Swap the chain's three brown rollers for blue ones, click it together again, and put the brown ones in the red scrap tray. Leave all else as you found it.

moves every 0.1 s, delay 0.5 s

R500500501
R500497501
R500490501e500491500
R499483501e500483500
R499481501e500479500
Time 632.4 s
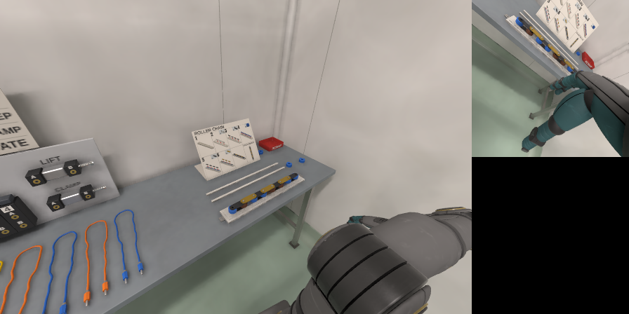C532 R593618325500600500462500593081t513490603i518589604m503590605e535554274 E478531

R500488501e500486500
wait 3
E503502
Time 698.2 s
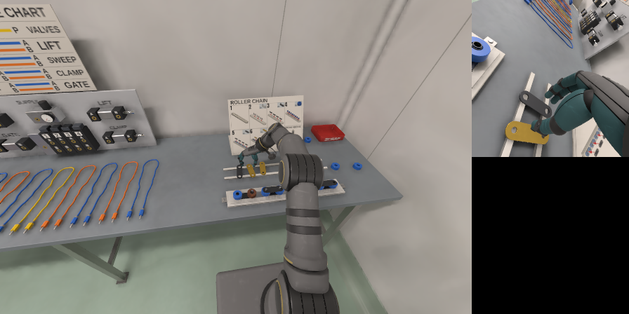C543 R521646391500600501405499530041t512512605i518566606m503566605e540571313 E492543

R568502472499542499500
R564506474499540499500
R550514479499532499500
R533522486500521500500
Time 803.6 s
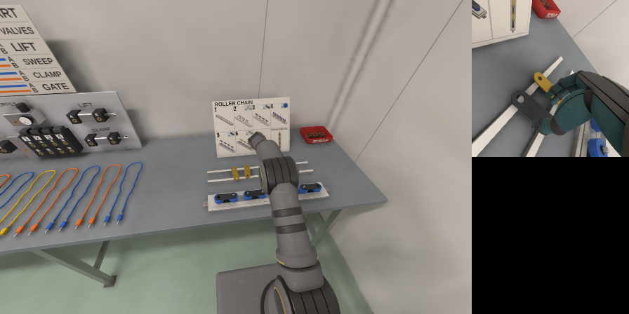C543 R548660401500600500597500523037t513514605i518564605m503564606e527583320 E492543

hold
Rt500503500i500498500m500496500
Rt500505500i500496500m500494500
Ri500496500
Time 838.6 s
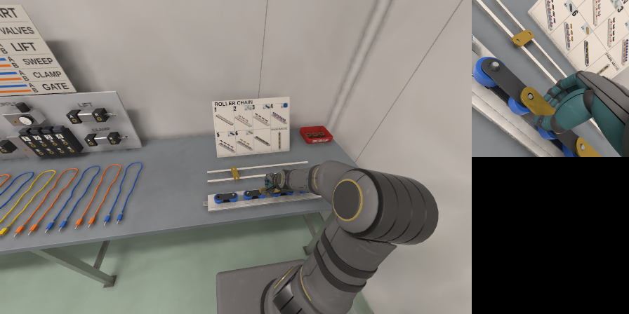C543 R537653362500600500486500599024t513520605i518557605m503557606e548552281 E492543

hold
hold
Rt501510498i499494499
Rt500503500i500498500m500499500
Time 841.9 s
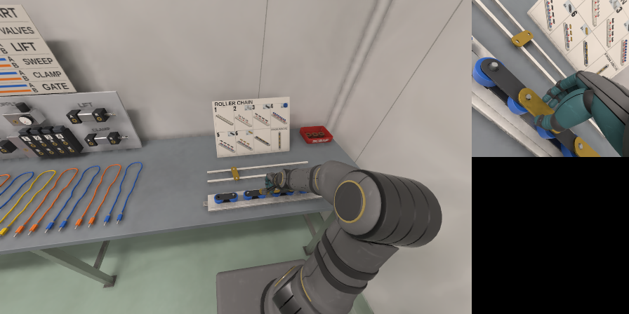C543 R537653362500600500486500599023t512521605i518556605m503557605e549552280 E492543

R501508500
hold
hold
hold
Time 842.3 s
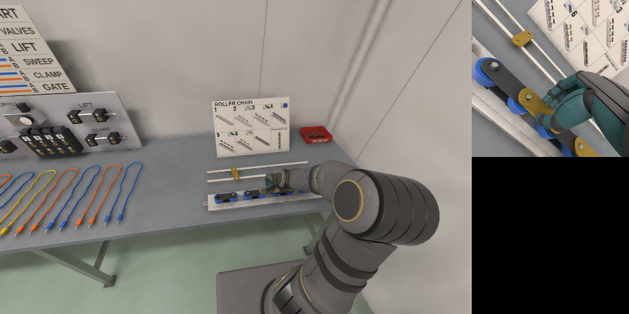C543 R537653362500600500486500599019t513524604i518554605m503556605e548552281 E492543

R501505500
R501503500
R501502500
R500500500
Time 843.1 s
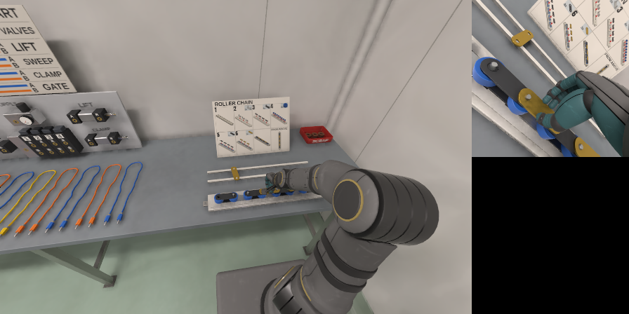C543 R537653362500600500486500599017t513525604i518554604m503556605e549552281 E492543

Rt501508498i500496499m500496499
Rt501509498i500495499
Rt501511497
Ri500494498m500495498
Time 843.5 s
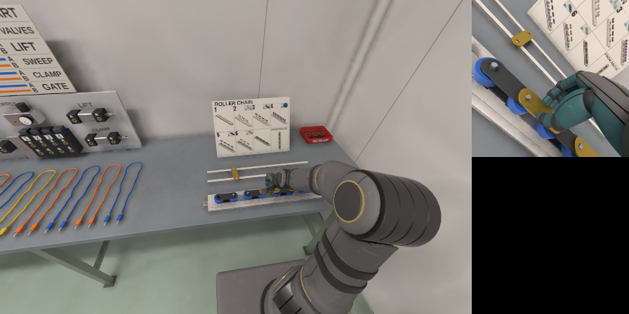C543 R537653362500600500486500599016t513525604i517553604m503555605e548552280 E492543

Rt501513496i500493498
hold
Rt501507498i500498499m500499499
Rt500496500i500506500m500505500
Rt500488500i500512500m500510500
Rt500486501i500513501
Rt500489500i500508500m500507500
Rt500495500i500503500
Rt500499500
hold
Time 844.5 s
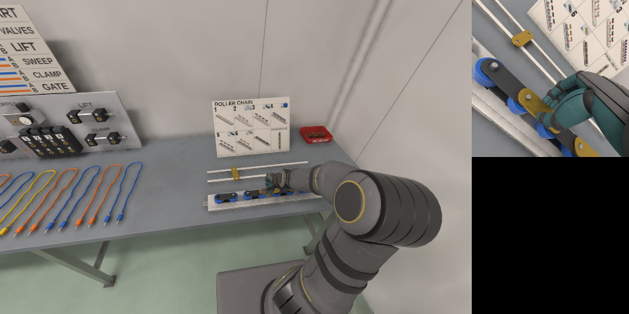C543 R537653362500600500486500599016t513526604i518554605m503556605e548551280 E492543

hold
hold
hold
R499491501t500503500i500499500
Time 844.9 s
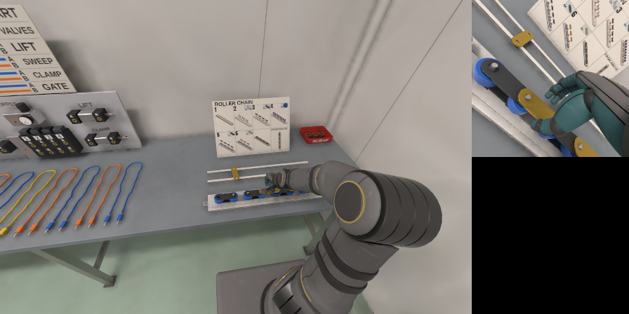C543 R537653362500600500486500599040t513513605i518565605m503566605e548551280 E492543

R498484503500501500500t500508499i500496500m500498500
R495484505500505500500t500503500i500499500m500499500
R493490506499510500500t500507499i500496500m500497500
R490494508499513500500t500497500i500501500m500499500
R490495508500514500500
R490495509500514500500
R485496512500518500500
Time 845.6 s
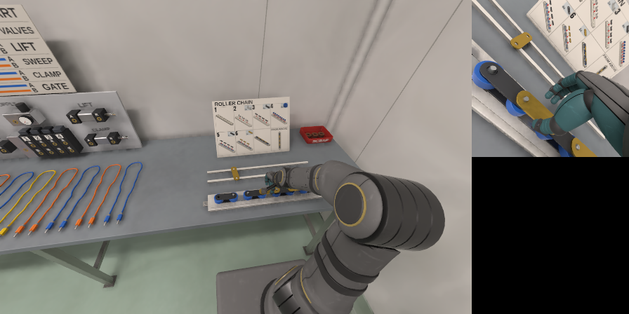C543 R537650362500600500486500599037t513515604i518564605m503566605e547551278 E492543

R480497517500523500500
R476498521501527500500
R472498525501532500500
R467499528501537500500
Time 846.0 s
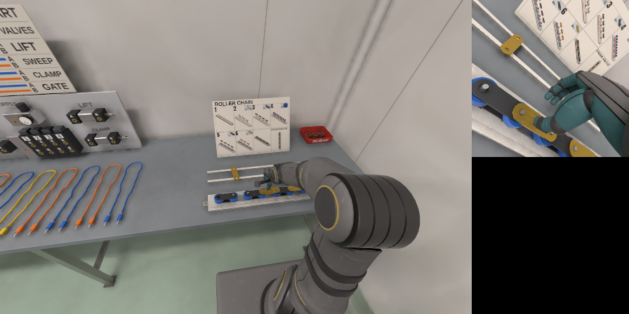C543 R534647364500600499500501600034t513517604i518563605m503564605e539550279 E492543

R463499530501541500500e477522544
R462500530500543500500
R463501530500544500500
R463503529500543500500
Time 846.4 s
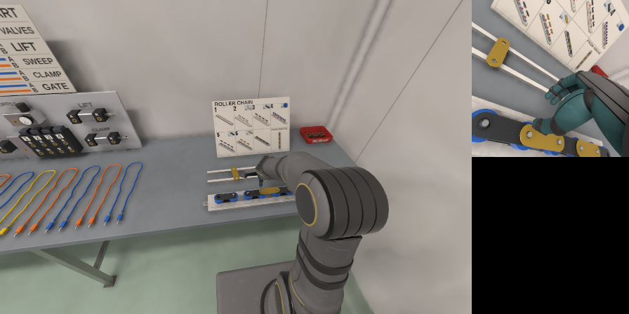C543 R526646371499600499530501595036t513515604i518564605m503564605e532552285 E492543

R467508526500539500500
R473514521500532500500
R483518514500521500500
R490520508
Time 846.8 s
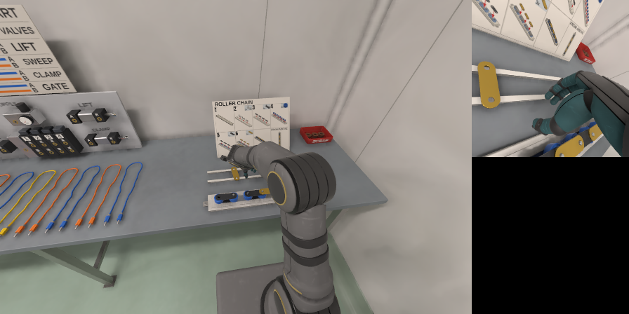C543 R515646380499600500568500574036t513515604i518564605m503564605e526558297 E492543

R497514503501503500500
R499507501
R501501501
hold
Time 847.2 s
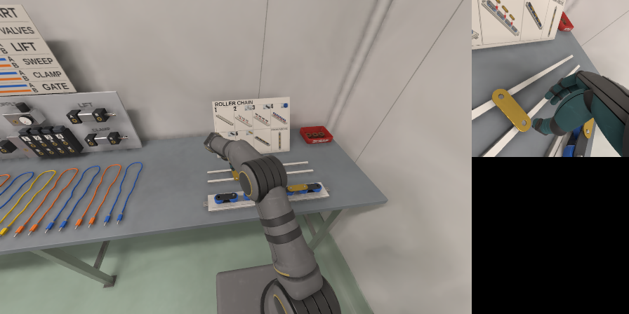C543 R503649389500600500595501532036t513515604i518564605m503564605e515577313 E492543

hold
hold
hold
hold
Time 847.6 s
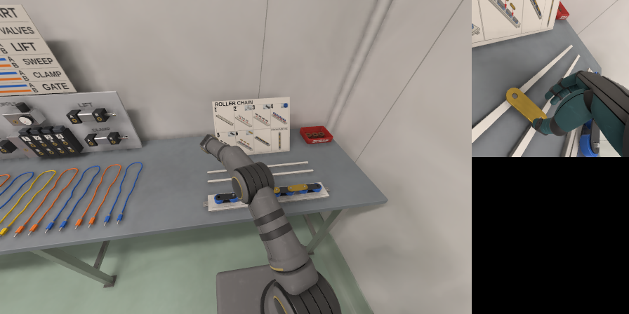C543 R500654391500600500597500523036t513515604i518564605m503564605e511585317 E492543

R501499500
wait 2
R502504503
R502510507
R502517509
R502520508
R502518505
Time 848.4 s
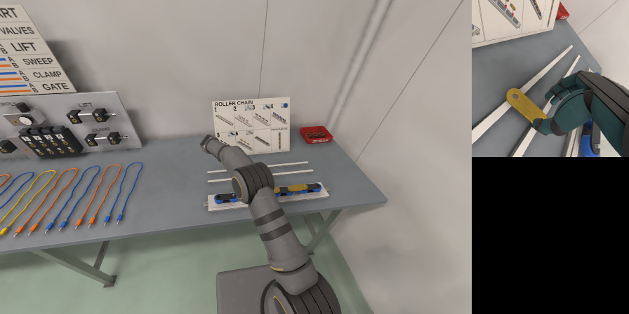C543 R500654392500600500597500524036t513515604i518564605m503564605e511584317 E492543

R501514503
R501508501
hold
hold
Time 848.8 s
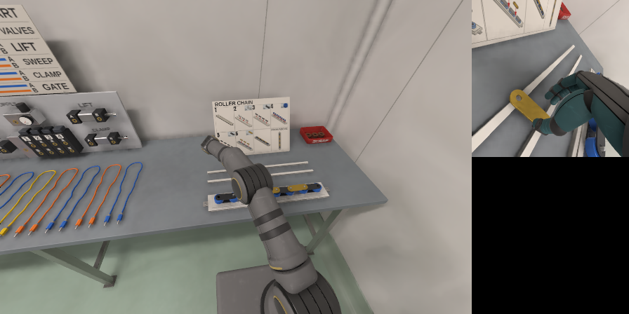C543 R500657393500600500597500524036t513515604i518564605m503564605e511588318 E492543

hold
Rt500502500i500498500m500498500
Rt500505500i500496500m500495500
Ri500496500
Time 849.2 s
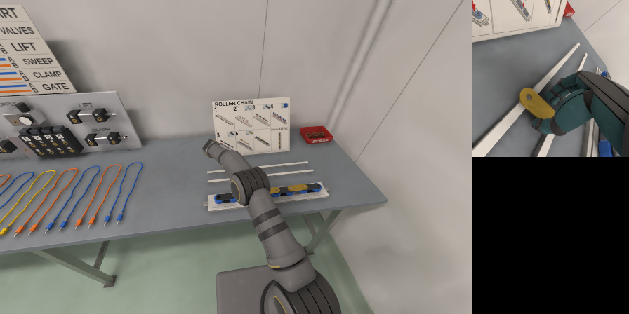C543 R501663395500600500597500524036t513515604i518564605m503564605e510592319 E492543

Ri500496500m500495500
Rt500504500i500496500m500495500
Rt500498500i500496500m500495500
Ri500496500m500501500
Rt500504499i500499499m500499499
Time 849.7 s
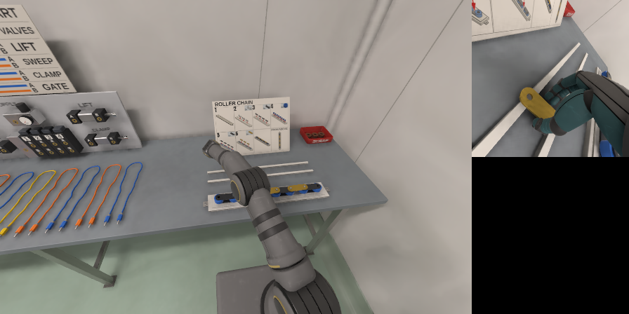C543 R501663395500600500597500524031t513517604i518561605m503561605e510592319 E492543

Rt501512498i500497499m500499499
Rt501517497i500495499m501496499
Rt501514497i500494499
Ri500492498m500494498
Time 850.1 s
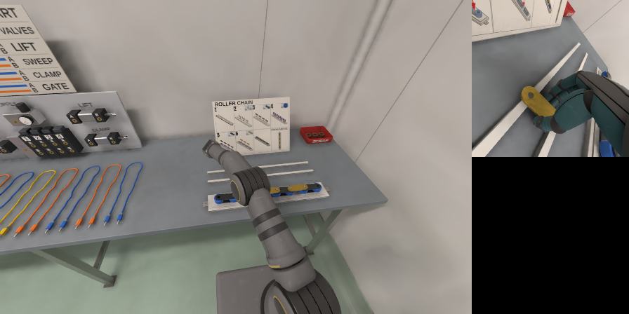C543 R501663395500600500597500524027t513519604i518558605m503558606e510592319 E492543

Ri499491498
hold
hold
R500489500
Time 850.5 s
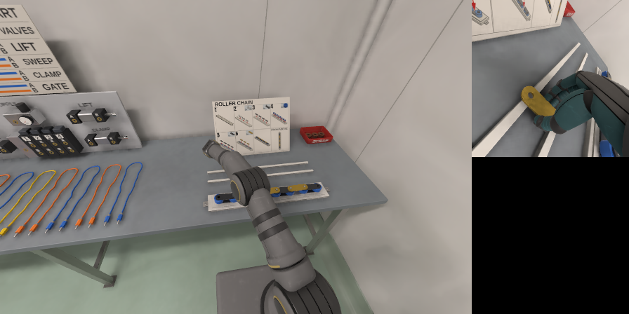C543 R501663395500600500597500524025t513520604i518558605m503558605e510592319 E492543

R500478499500499500500
R501463494500498500500
R501456489500494500500
R501462484500481500500t500511497i500493498
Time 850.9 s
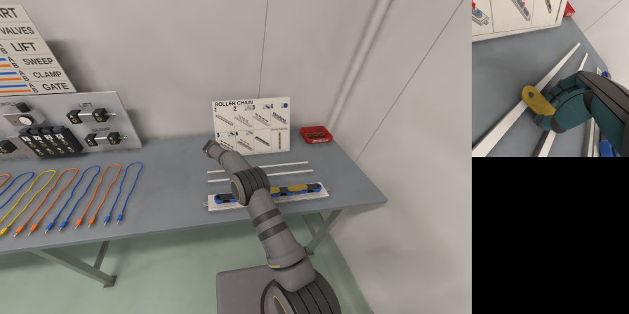C543 R501663395500600500597500524024t513521604i517558605m503557605e510592319 E492543

R500476480500467500500
R501489475499458500500e524447464
R500494472499455500500e526454463
R500497470500455500500e526461462
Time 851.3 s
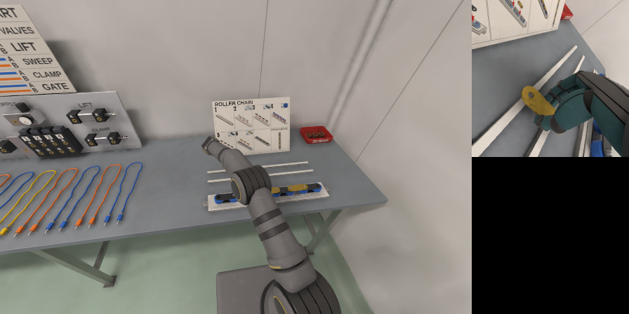C543 R501657394500600500597500525024t513521604i517558605m503557605e511588318 E492543

R500499468500455500500
R501500465500455500500
R500501464499455500500
R500503468499457500500
